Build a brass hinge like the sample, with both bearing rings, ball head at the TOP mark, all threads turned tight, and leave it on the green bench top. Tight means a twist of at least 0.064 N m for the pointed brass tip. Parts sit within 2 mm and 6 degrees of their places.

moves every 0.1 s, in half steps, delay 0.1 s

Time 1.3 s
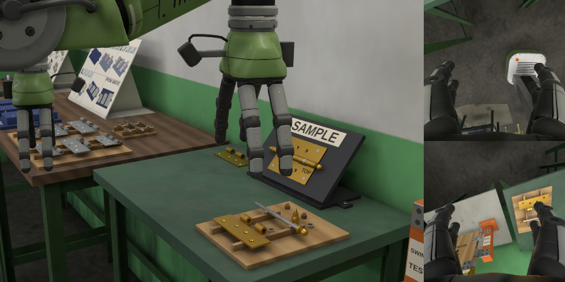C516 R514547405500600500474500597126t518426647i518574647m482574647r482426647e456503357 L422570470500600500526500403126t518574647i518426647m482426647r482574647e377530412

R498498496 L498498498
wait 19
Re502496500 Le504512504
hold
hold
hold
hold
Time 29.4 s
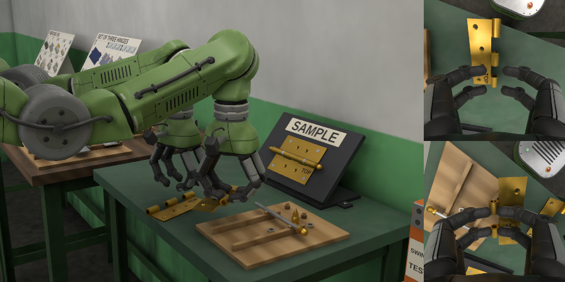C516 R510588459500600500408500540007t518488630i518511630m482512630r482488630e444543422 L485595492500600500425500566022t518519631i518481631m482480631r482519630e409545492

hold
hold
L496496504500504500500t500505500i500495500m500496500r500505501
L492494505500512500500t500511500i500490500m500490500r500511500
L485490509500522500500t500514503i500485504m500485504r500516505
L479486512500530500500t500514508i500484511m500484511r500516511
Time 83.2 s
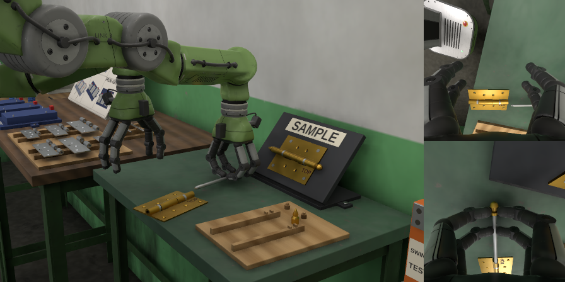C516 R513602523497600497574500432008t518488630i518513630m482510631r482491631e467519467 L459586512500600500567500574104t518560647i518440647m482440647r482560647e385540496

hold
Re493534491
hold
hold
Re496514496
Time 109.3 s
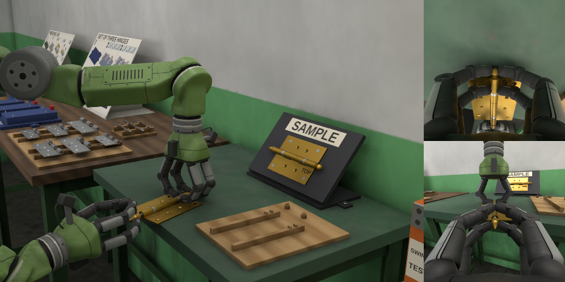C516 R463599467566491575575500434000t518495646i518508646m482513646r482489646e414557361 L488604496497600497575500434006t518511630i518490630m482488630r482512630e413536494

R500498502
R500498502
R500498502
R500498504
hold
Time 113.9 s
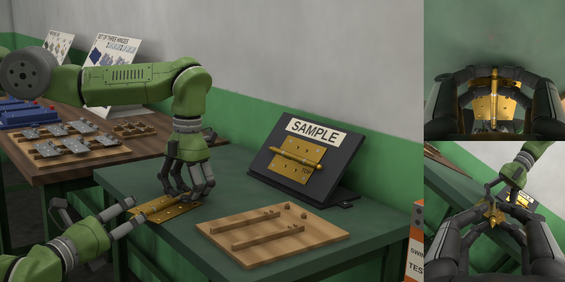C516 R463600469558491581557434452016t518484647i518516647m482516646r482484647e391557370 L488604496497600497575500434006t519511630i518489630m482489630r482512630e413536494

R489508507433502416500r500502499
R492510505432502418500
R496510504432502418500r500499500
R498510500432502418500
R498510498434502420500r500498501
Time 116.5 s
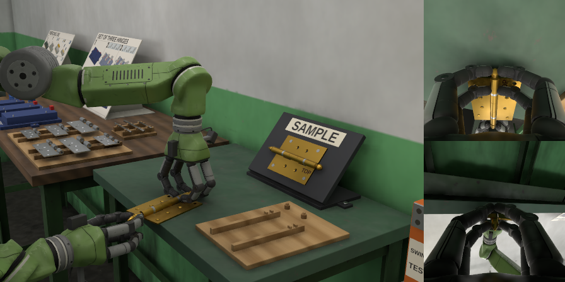C516 R464607468566507575425505566000t518493647i518507647m482515647r482488647e407556361 L488604496497600497575500434006t519511630i518490630m482489630r482512630e413536494

R487496511562500573500m500491497r500509497
R487494509568500580500t500502499i500497499m500495499r500506498
R487490509570500582500i500497499
R489488507572500582500
R489486507572500582500m500494498
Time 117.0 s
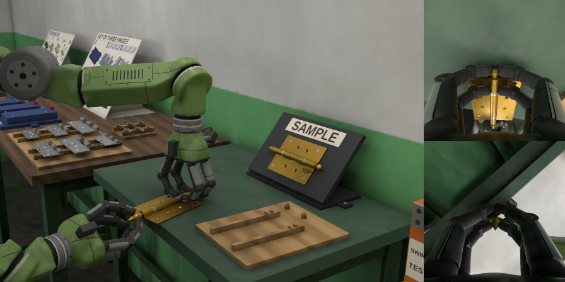C516 R462605470562506578446430548000t518494646i518507646m482514647r482488647e407556361 L488604496497600497575500434006t519511630i518490630m482489630r482512630e413536494

R492484505570498582500
R496482502570498580500
R498482500570500582500
R498484500572500582500
R502484498572500582500
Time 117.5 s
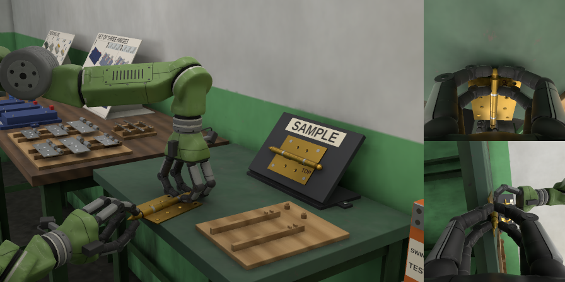C516 R461601471560499580517402487000t518494646i518507646m482513646r482488647e406556361 L488604496497600497575500434006t519511630i518490630m482488630r482512630e413536494

R504486494570500580500
R507488493570500580500m500497499
R507490493572500582500
R509494491572500582500r500506498
R511496491570500580500 L498498500500500498500
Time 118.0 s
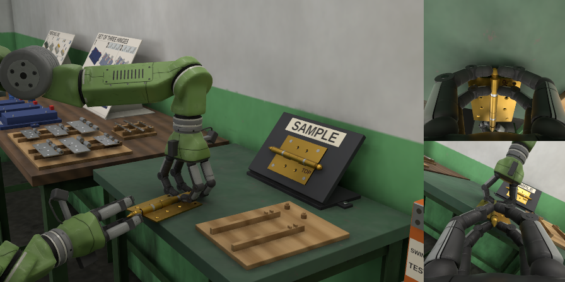C516 R463598469563493577572467438000t518494646i518507646m482511645r482490646e406556361 L488604496497600497575500434006t519511630i518490630m482489630r482512630e413536494

R511498491570500582500
R509502493570500582500
R509506493570502582500
R509508493570502582500
R507510493570500582500
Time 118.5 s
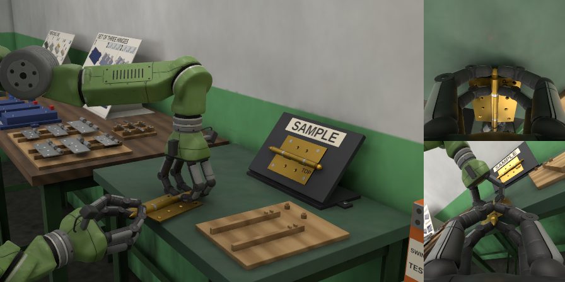C516 R466599467568495573559562449000t518494646i518507646m482509645r482493645e407556361 L488604496497600497575500434005t519511630i518490630m482489629r482512630e413536494

R504512494570500582500
R500512498570502582500
R498514500570502582500 Lt500490494i500521484m500519488r500477484
R498514502570500582500
R496514502568500580500
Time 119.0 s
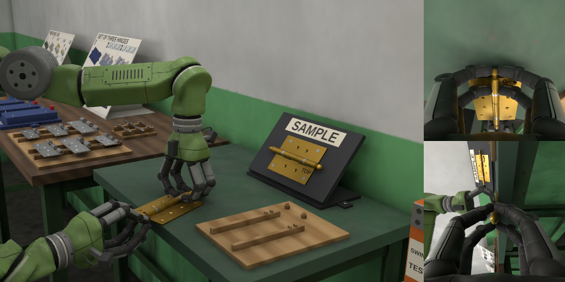C516 R467603466571501571491599508000t518494646i518507646m482509645r482495645e409556361 L488604496498600497576500435005t519511630i518489630m482490630r482513631e413536494

R494510504557500567500
R494508504540500549500
R496506500522500528500
hold
hold
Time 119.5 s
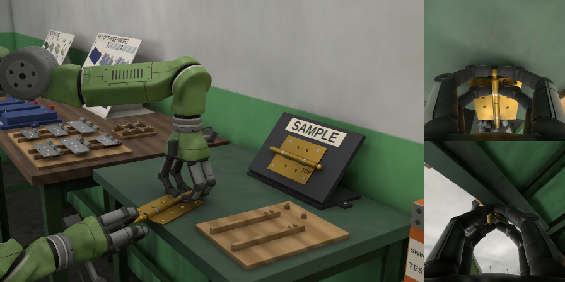C516 R466605467569505572444567549000t518494646i518507646m482509645r482495644e408556361 L488604496498600497576500435005t519511630i518489630m482490630r482514631e413537494

hold
Rt500501500i500498499m500501500r500498501
Rt500494501i500506500m500506501r500492502
Rt500486500i500514500m500511501r500485502
Rt500485500i500516500m500512501r500482502
Ri500512501r500482503
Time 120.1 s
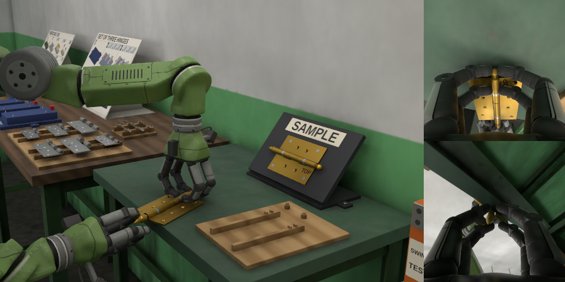C516 R466605466569505572444567549019t518482646i518517646m482518646r482488644e408556361 L488604496498600497576500435005t519511630i518489630m482491630r482514631e413537494

Rr500483503 Lr501476483
Rr500493501 Lr501476482
Rr500500499
Rr500503500
Rr500503500
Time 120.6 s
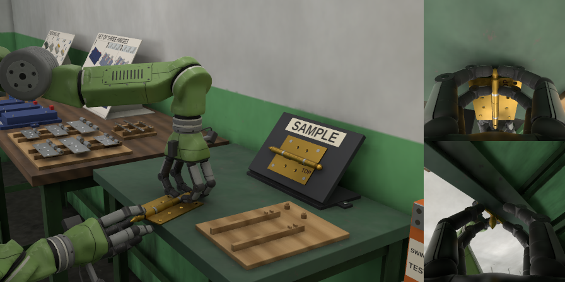C516 R466605466569505572444568548030t518477646i518523647m482523646r482475646e407556361 L488604496498600497575500434005t519511630i518490630m482490630r482513631e413537494

hold
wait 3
Rt500504500i500495500m500496500r500505500
R498500502496500496500
R498498500486502481500t500504500i500495500m500496500r500505500
R498496500471502464500t500501500i500499500m500499500r500501500
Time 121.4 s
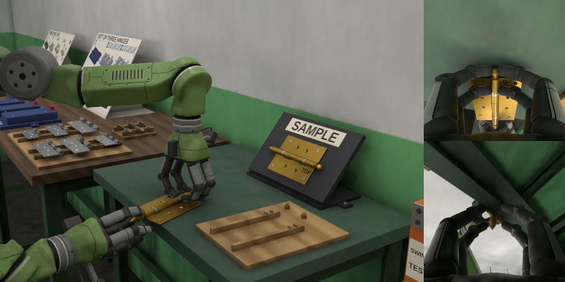C516 R466605466570504572449573545021t518481646i518519647m482519646r482481647e409557361 L488604496498600497575500434005t519511630i518490630m482490630r482513631e413537494

R498494500454502444500t500503499i500494498m500495499r500506498
R500492498442502427500t500501500i500498500m500499500r500502500
R498490498436504421500t500501500i500497499m500498499r500503499
R498490500436504421500t500503499i500494498m500495498r500507498
R498488502434502422500t500504499m500494498
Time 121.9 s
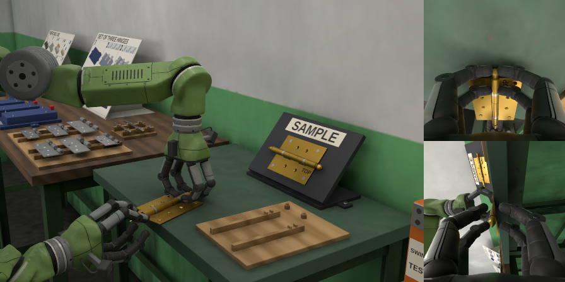C516 R467603466572496570508600497015t518483646i518514645m482516645r482485646e413558362 L488604496498600497575500434005t519511630i518490630m482490630r482513631e412537494

R498486502434502422500t500504499r500506498
R496488502434502422500i500497500m500497500
R494490502434500422500t500497502i500506503m500504503r500495502
R492492503434500422500m500505503r500494503
R490492505434500422500i500506502m500505502r500493502 Lt499490494i501520484m501519486r501477482
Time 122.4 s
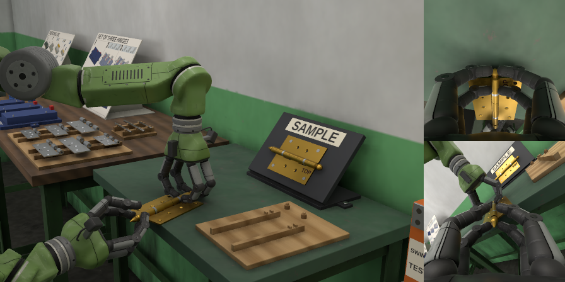C516 R466600466568491573563558449011t518485646i518512646m482513646r482486646e406558363 L488604496498600497575500434005t519511630i518490630m482490630r482513631e412537494

R489492507434500422500m500502500r500498500
R487492507434500422500i500501500
R487496509434500422500r500501500
R487498509434500422500r500501500
R487500507436500423500
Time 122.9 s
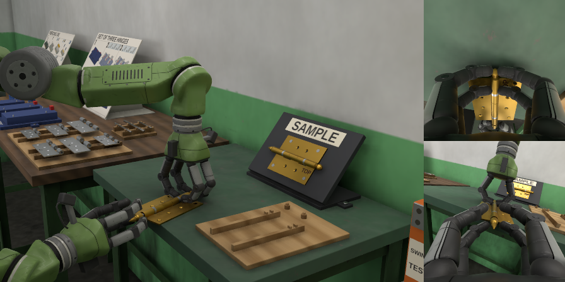C516 R464599468562492578572466440016t518484647i518516647m482516646r482483647e397557366 L488604496498600497575500434005t518511630i518490630m482490630r482513631e413537494

R487502507438500425500
R490504505447500438500
R492502503460500455500
R494500502478500474500
hold
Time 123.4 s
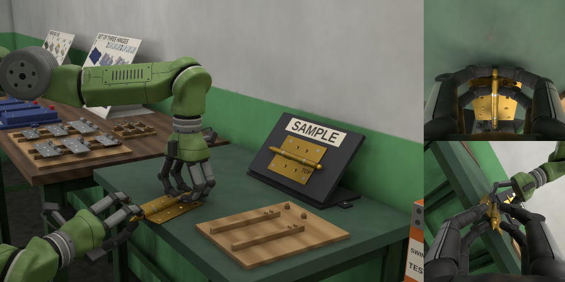C516 R462600470558497581536412470017t518483647i518516647m482516646r482483647e395556365 L488604496498600497575500434005t518511630i518490630m482490630r482513631e413537494

hold
R498500502500500500500
R498500502496500496500
R496502502485500483500
R496504500473500466500
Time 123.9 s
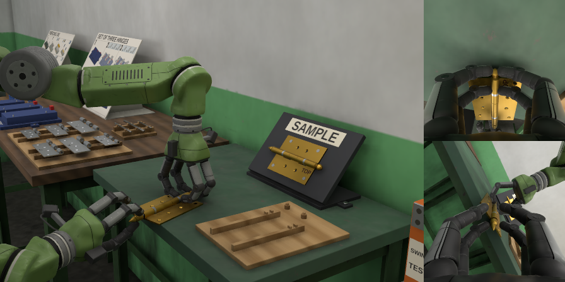C516 R462600470558497581532409474017t518483647i518516647m482516646r482483647e395556365 L488604496498600497575500434005t518511630i518490630m482490630r482513631e413537494

R496508500458500446500
R496510500445500433500
R498512500440500427500
R500512498440500425500
R500512498440500425500
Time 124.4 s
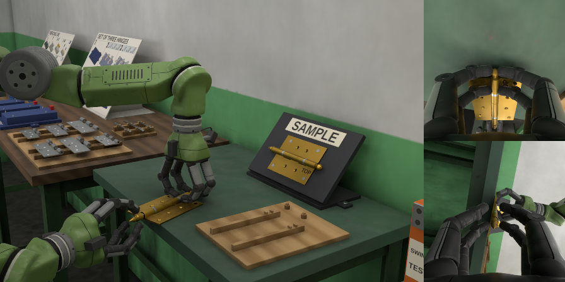C516 R462604470558503581471407524017t518483647i518516647m482516646r482483647e395555365 L488604496498600497575500434005t518511630i518490630m482490630r482513631e413537494

R502510496438500425500
R504508494438502425500
R504506494438502425500
R507506493438502425500
R509504491440502427500
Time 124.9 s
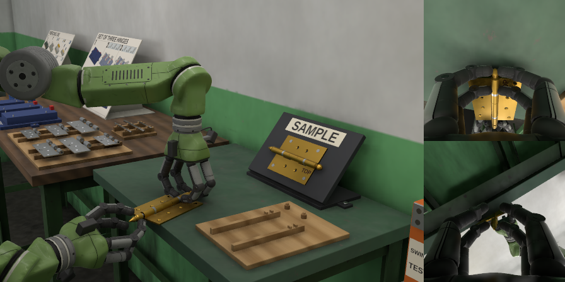C516 R463606469562507579428465560017t518483647i518516647m482516646r482483647e398555364 L488604496498600497575500434005t518511630i518490630m482490630r482513631e413537494

R507500493451502438500
R504500494464502453500
R502500498478500474500
hold
hold
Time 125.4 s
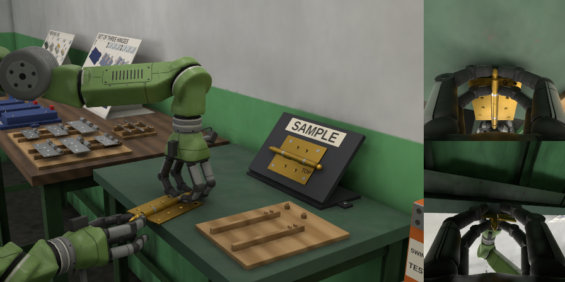C516 R465607467565507576425519563017t518483647i518516647m482516646r482483647e401555363 L488604496498600497575500434005t518511630i518490630m482490630r482513631e413537494

hold
Rt500506500i500494500m500495500r500505500
R496500500500502500500
Rt500506500i500494500m500495500r500505500
Rt500506500i500494500m500501500r500501500
R498498500502500500500t500506500i500494500
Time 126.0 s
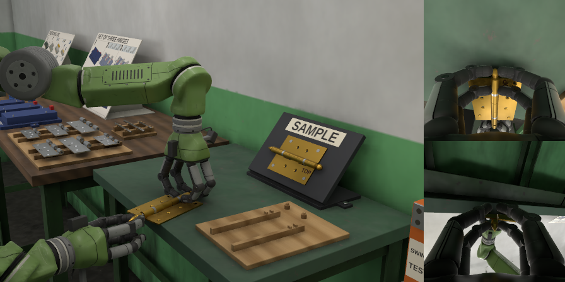C516 R465607467566507575425518564004t518490647i518510647m482514647r482487647e403555362 L488604496498600497575500434005t518511630i518490630m482490630r482513631e413537494

R496498502504500504500t500503499i500497499m500498499r500502499
R496498504515500517500t500503498i500495497m500492497r500508497
R492498505531500537500t500504497i500493496m500490496r500510496
R489498507548500556500i500494497m500490497
R487496509560500571500t500502499i500497499m500493498r500506498
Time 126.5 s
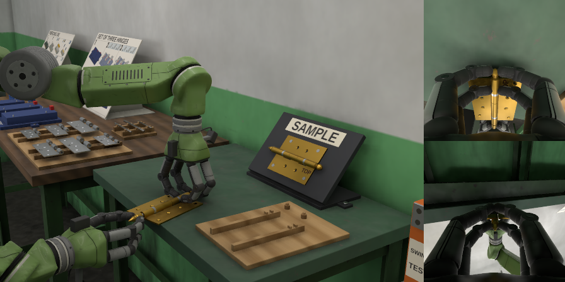C516 R464607468564507576424492565000t518494646i518506646m482513646r482488647e403555362 L488604496498600497575500434005t518511630i518490630m482490630r482513631e413537494

R487492509566500580500
R487490509568500582500
R489488507568500580500
R490486505568500580500t500502499
R492486503568500580500
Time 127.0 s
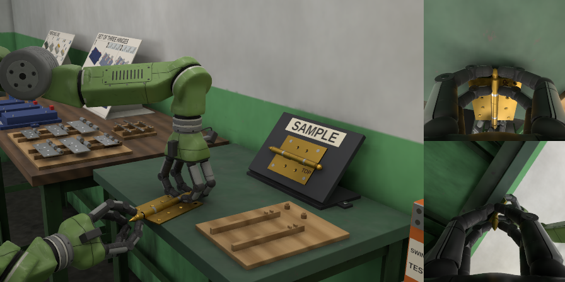C516 R461604470560503580469409527000t518494646i518507646m482513647r482488647e403555362 L488604496498600497575500434005t518511630i518490630m482490630r482513631e413537494

R494484504568500580500
R498484502568500580500m500494498
R500484500568500580500
R502486496570500580500
R504486494570500580500
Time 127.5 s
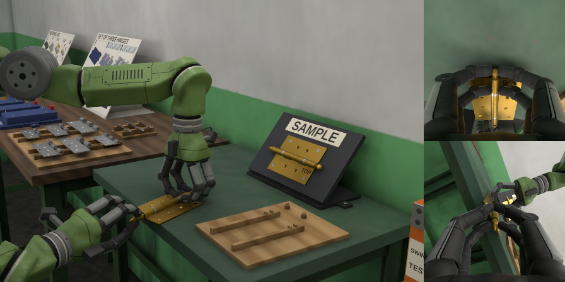C516 R461600470560497580535411471000t518493646i518507646m482513647r482488647e403556362 L488604496498600497575500434005t518511630i518490630m482490630r482513631e413537494

R504488494568500580500
R507492493568500580500
R509494491568500580500
R509496491568500580500 Lt501490494i500520485r500477482
R509500491568500580500
